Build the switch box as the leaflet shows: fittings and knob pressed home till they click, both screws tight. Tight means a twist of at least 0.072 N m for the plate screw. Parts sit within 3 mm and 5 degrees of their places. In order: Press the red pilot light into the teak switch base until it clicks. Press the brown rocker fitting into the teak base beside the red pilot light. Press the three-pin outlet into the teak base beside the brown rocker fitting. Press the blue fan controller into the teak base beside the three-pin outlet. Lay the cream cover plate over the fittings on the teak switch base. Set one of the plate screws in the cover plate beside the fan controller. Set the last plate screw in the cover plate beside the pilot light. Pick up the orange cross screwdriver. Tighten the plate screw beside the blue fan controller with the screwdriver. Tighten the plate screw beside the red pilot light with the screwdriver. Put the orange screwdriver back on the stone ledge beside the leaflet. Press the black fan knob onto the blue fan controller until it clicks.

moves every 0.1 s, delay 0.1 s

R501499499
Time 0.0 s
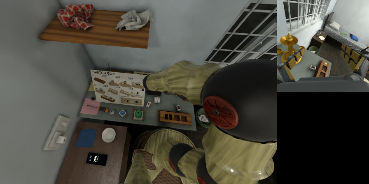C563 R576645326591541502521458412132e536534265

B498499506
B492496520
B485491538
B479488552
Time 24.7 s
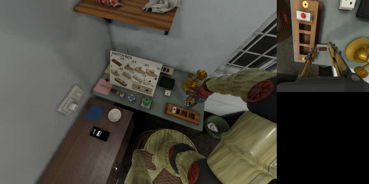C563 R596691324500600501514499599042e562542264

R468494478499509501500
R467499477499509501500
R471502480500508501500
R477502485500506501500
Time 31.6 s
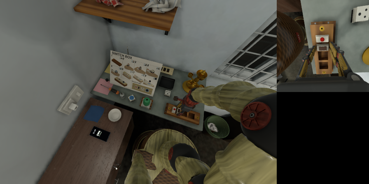C563 R576695311500600500534500594054e554540256

R496482510500499500507
R494481519
R492483526500498500500
R489488534500498501500
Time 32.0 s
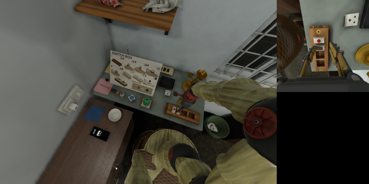C563 R574687318501600500533500594054e552538254

R487493539500498501500
R486497543501498500500
R485499543501498500500
R485502541501498501500
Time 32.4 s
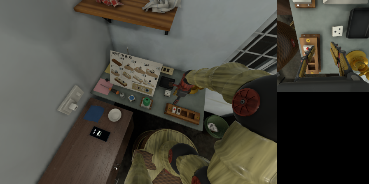C563 R568685334501600500530500596061e553540263

R487504537501498501500
R490506530501498501500
R493506523
R495506514501499500500
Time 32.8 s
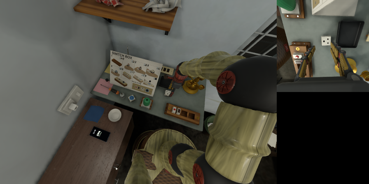C563 R563688349500600499527501596061e553543275

R497505508
R499503503
hold
hold
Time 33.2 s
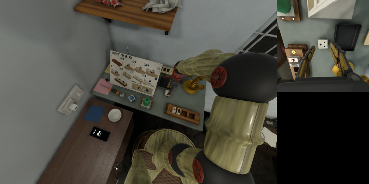C563 R561690353500600500526500596061e552546280

hold
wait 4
R501504498
R501511499
R501516499
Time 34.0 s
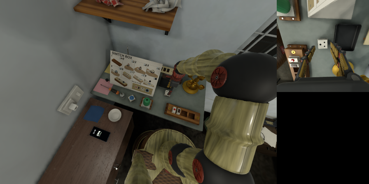C563 R561691353500600500526500596061e552546281

R501518500
R500517498
R500515498
R500510498
